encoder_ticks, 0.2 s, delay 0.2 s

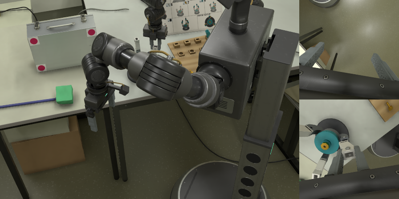R joints 100 35 -115 107 -70 2 62, 499 -267 202, 0 -1 -100, -99 -15 0, 26. L joints -3 135 12 122 -67 41 137, 359 455 484, 0 0 -100, 0 100 0, 110. Torso joints 772. Base. Camera -198 1213 1494, 31 -63 -71, -91 -42 -3
3182,2449,739,3268,1254,2067,2751,26,2011,3587,2189,3436,1285,2511,3609,110,772,0,0,2048

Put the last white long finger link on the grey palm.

3179,2451,738,3267,1256,2064,2748,0,2011,3587,2189,3436,1285,2511,3609,110,772,0,0,2048
